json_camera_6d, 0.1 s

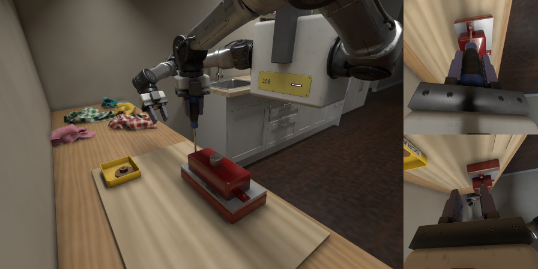R -160 -62 792, 40 89 -21, 82 -25 51, 34. L -26 -74 630, 3 92 40, 96 -14 24, 29. Base. Camera 427, -3 -92 -40
{"right": {"position": [-0.160, -0.062, 0.792], "rotation": [-0.398, 0.377, 0.836, 0.824, -0.253, 0.506], "gripper": 0.034}, "left": {"position": [-0.026, -0.074, 0.630], "rotation": [-0.273, -0.375, 0.886, 0.961, -0.140, 0.237], "gripper": 0.029}, "base": [0.000, 0.000, 0.000]}

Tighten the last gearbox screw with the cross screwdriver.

{"right": {"position": [-0.160, -0.062, 0.792], "rotation": [-0.398, 0.377, 0.836, 0.824, -0.253, 0.506], "gripper": 0.034}, "left": {"position": [-0.025, -0.069, 0.632], "rotation": [-0.273, -0.374, 0.886, 0.961, -0.139, 0.237], "gripper": 0.000}, "base": [0.000, 0.000, 0.000]}
